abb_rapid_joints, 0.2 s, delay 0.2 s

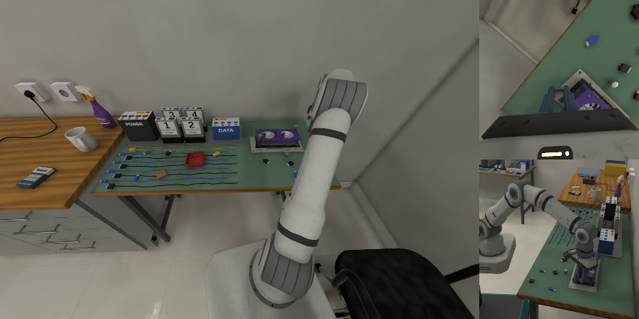R joints 37 40 69 0 71 -73, 575 -393 104, 0 0 -100, -58 81 0, 17. Torso joints 408. Camera 2 131 590, 67 -17 -72, -24 -97 0
MoveAbsJ [37.3,39.9,69.0,-0.1,71.1,-72.7], vmax, fine, tool0;
g_MoveTo 17.4;
Set_torso [408.4];

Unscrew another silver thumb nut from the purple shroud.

MoveAbsJ [37.8,43.4,71.4,-0.2,64.9,-25.2], vmax, fine, tool0;
g_MoveTo 0.4;
